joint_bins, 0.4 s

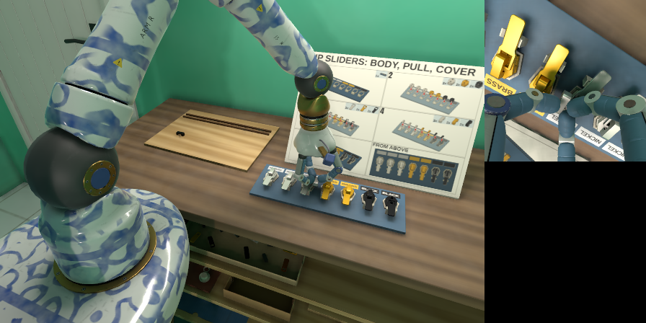R joints 8 39 -32 108 25 36 -143, 444 -270 30, 2 -12 -99, -1 99 -12, 7, tips 0 -15 134, 8 6 132, -7 6 133. Torso joints 515. Base. Camera -166 -344 496, 76 33 -57, 39 -92 -2

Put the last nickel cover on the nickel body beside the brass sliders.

126 127 128 129 128 128 130 0 128 128 128 128 128 128 128 128 128 128 128 128 128
